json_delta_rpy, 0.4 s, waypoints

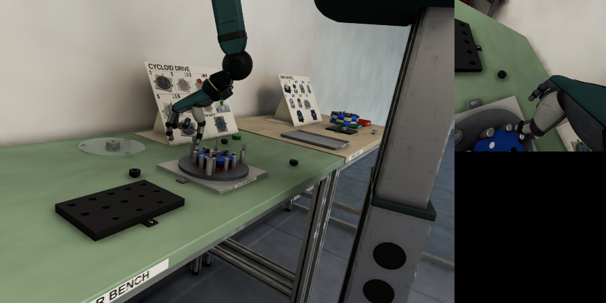R 433 102 89, 4 -4 -100, 95 30 2, 35, tips 15 13 124, 15 82 126, 7 44 70. Base. Camera 16 809 297, 36 -89 -27, -91 -41 12

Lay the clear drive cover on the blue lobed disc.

{"arm": {"position": {"x": 163.1, "y": -2.3, "z": -14.1}, "rotation": {"roll": -4.7, "pitch": -1.9, "yaw": 2.8}, "grip": 0.38, "thumb": {"thumb_x": 0.1, "thumb_y": -0.9, "thumb_z": 0.0}, "index": {"index_x": -0.2, "index_y": 0.5, "index_z": 0.0}, "middle": {"middle_x": 0.0, "middle_y": -0.1, "middle_z": 3.9}}, "base": {"forward": 0.2, "left": 0.0, "turn_left": 0.0}}
